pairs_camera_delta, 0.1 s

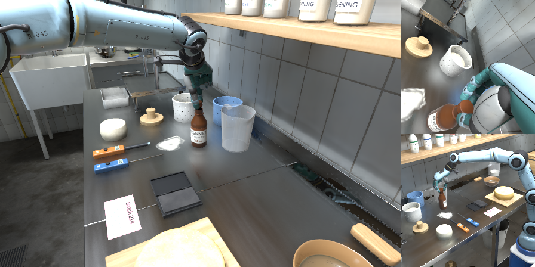R -14 -112 824, 14 85 50, 3 -51 86, 23, tips 18 33 148, 29 73 149, 6 75 149, -12 51 66, -26 49 60. Camera 479, 0 -87 -49

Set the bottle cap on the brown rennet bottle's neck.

position x=+0 y=+8 z=+5 grip=-15 thumb thumb_x=+4 thumb_y=+40 thumb_z=-16 index index_x=-4 index_y=-22 index_z=-8 middle middle_x=+0 middle_y=-18 middle_z=-8 ring ring_x=+0 ring_y=+0 ring_z=+0 little little_x=+0 little_y=+0 little_z=+0
